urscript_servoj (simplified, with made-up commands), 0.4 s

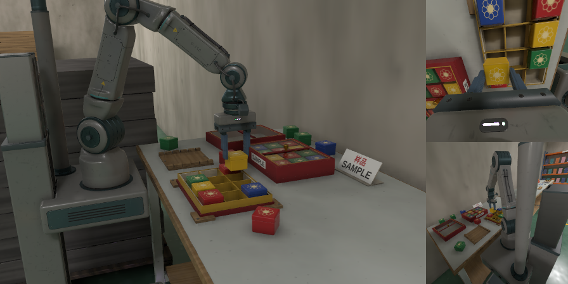R joints 36 13 7 117 -2 50 -117, 421 -207 104, 0 0 -100, -100 2 0, 53. Torso joints 409. Base. Camera 21 -1240 453, 29 92 -27, 95 -31 -3
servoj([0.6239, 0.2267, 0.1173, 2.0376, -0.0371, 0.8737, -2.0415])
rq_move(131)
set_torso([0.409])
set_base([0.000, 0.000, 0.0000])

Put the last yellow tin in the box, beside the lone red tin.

servoj([0.6296, 0.2901, 0.1154, 2.0509, -0.0400, 0.8079, -2.0606])
rq_move(145)
set_base([0.000, 0.000, -0.0001])
